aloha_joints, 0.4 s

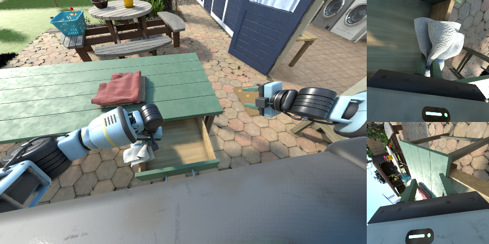R joints 103 87 -95 133 -144 39 147, 492 -340 982, 79 21 -58, -56 -15 -81, 56. L joints 83 20 -83 95 56 -107 72, 447 122 796, -1 33 -94, 0 94 33, 12. Torso joints 438. Base. Head -10 55. Camera 167 -13 1339, 57 -10 -82, -17 -98 0
[1.447, 0.352, -1.447, 1.653, 0.984, -1.872, 1.264, 0.11, 1.805, 1.516, -1.652, 2.319, -2.511, 0.679, 2.562, 0.51, 0.438, 0.000, 0.000, 0.000, -0.175, 0.959]

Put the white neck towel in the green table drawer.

[1.498, 0.254, -1.563, 1.549, 1.006, -1.885, 1.307, 0.00, 1.804, 1.516, -1.653, 2.319, -2.513, 0.678, 2.563, 0.51, 0.438, 0.000, 0.000, 0.000, -0.173, 0.959]
